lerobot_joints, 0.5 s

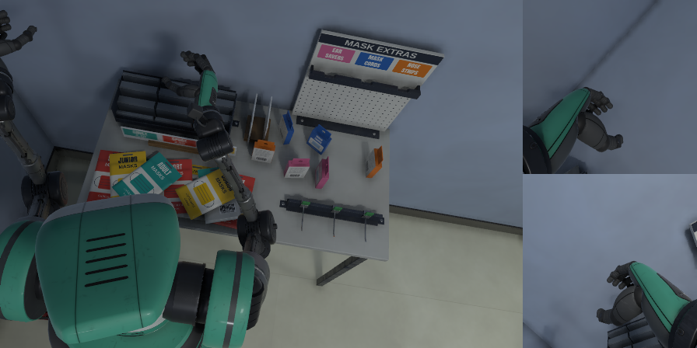R joints 50 9 -23 129 12 -75 89, 530 -2 1234, 50 83 -24, 86 -45 24, 56, tips 15 11 124, 21 82 126, 4 83 125, -12 83 122, -27 88 109. L joints 54 14 12 131 0 -95 89, 531 341 1288, 94 -32 -12, -32 -95 3, 56, tips 15 -11 124, 21 -82 126, 4 -83 125, -12 -83 122, -27 -88 109. Torso joints 232. Base. Camera -65 -170 2043, 41 -7 -91, 12 -98 13
{"right_j1.pos": 50.2, "right_j2.pos": 9.3, "right_j3.pos": -23.0, "right_j4.pos": 128.5, "right_j5.pos": 12.2, "right_j6.pos": -75.2, "right_j7.pos": 89.1, "right_grip.pos": 59, "right_thumb_x.pos": 15.1, "right_thumb_y.pos": 11.2, "right_thumb_z.pos": 124.4, "right_index_x.pos": 21.0, "right_index_y.pos": 82.2, "right_index_z.pos": 125.5, "right_middle_x.pos": 4.0, "right_middle_y.pos": 82.9, "right_middle_z.pos": 125.4, "right_ring_x.pos": -12.4, "right_ring_y.pos": 82.8, "right_ring_z.pos": 121.7, "right_little_x.pos": -27.3, "right_little_y.pos": 87.9, "right_little_z.pos": 109.3, "left_j1.pos": 53.9, "left_j2.pos": 14.4, "left_j3.pos": 11.7, "left_j4.pos": 130.5, "left_j5.pos": 0.2, "left_j6.pos": -95.0, "left_j7.pos": 88.6, "left_grip.pos": 59, "left_thumb_x.pos": 15.2, "left_thumb_y.pos": -11.3, "left_thumb_z.pos": 124.4, "left_index_x.pos": 21.0, "left_index_y.pos": -82.2, "left_index_z.pos": 125.5, "left_middle_x.pos": 4.1, "left_middle_y.pos": -82.8, "left_middle_z.pos": 125.3, "left_ring_x.pos": -12.4, "left_ring_y.pos": -83.0, "left_ring_z.pos": 121.6, "left_little_x.pos": -27.4, "left_little_y.pos": -88.2, "left_little_z.pos": 109.2, "t1.pos": 231.9, "forward.pos": 0.0, "left.pos": 0.0, "turn_left.pos": 0.0}

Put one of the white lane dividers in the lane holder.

{"right_j1.pos": 47.9, "right_j2.pos": 24.1, "right_j3.pos": -18.5, "right_j4.pos": 124.2, "right_j5.pos": 35.0, "right_j6.pos": -58.7, "right_j7.pos": 65.6, "right_grip.pos": 22, "right_thumb_x.pos": 15.1, "right_thumb_y.pos": 29.5, "right_thumb_z.pos": 124.4, "right_index_x.pos": 21.0, "right_index_y.pos": 63.9, "right_index_z.pos": 125.6, "right_middle_x.pos": 4.1, "right_middle_y.pos": 66.2, "right_middle_z.pos": 125.5, "right_ring_x.pos": -12.4, "right_ring_y.pos": 66.1, "right_ring_z.pos": 121.8, "right_little_x.pos": -27.4, "right_little_y.pos": 67.1, "right_little_z.pos": 109.4, "left_j1.pos": 42.5, "left_j2.pos": 18.3, "left_j3.pos": 15.5, "left_j4.pos": 136.1, "left_j5.pos": 14.3, "left_j6.pos": -92.4, "left_j7.pos": 72.6, "left_grip.pos": 22, "left_thumb_x.pos": 15.2, "left_thumb_y.pos": -29.6, "left_thumb_z.pos": 124.4, "left_index_x.pos": 21.0, "left_index_y.pos": -63.9, "left_index_z.pos": 125.6, "left_middle_x.pos": 4.1, "left_middle_y.pos": -66.1, "left_middle_z.pos": 125.4, "left_ring_x.pos": -12.5, "left_ring_y.pos": -66.3, "left_ring_z.pos": 121.7, "left_little_x.pos": -27.5, "left_little_y.pos": -66.4, "left_little_z.pos": 109.4, "t1.pos": 232.0, "forward.pos": 0.0, "left.pos": 0.2, "turn_left.pos": 0.0}
